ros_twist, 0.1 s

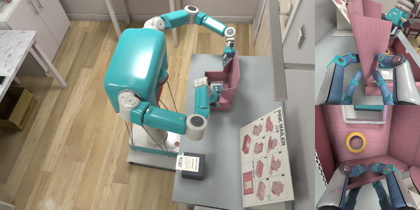R 430 -21 862, 37 6 -93, 74 -63 25, 10, tips 0 -12 122, 13 0 122, 0 12 122, -12 0 123. L 489 202 929, 9 -94 -34, -68 -30 66, 39, tips 0 28 124, 25 0 123, 0 -24 123, -24 0 123. Base. Camera 425 -821 2160, -21 49 -85, 97 21 -12

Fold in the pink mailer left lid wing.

right_twist: {linear: {x: 0.000, y: 0.000, z: 0.000}, angular: {x: 0.00, y: 0.00, z: 0.00}}
right_gripper: {position: 0.000}
right_thumb: {thumb_x: 0.000, thumb_y: 0.000, thumb_z: 0.000}
right_index: {index_x: 0.000, index_y: 0.000, index_z: 0.000}
right_middle: {middle_x: 0.000, middle_y: 0.000, middle_z: 0.000}
right_ring: {ring_x: 0.000, ring_y: 0.000, ring_z: 0.000}
left_twist: {linear: {x: 0.002, y: -0.008, z: 0.008}, angular: {x: 0.00, y: 0.00, z: 0.00}}
left_gripper: {position: 0.021}
left_thumb: {thumb_x: 0.000, thumb_y: 0.000, thumb_z: 0.000}
left_index: {index_x: 0.034, index_y: 0.000, index_z: 0.002}
left_middle: {middle_x: 0.000, middle_y: 0.000, middle_z: 0.000}
left_ring: {ring_x: 0.000, ring_y: 0.000, ring_z: 0.000}
cmd_vel: {linear: {x: 0.000, y: 0.000}, angular: {z: 0.00}}
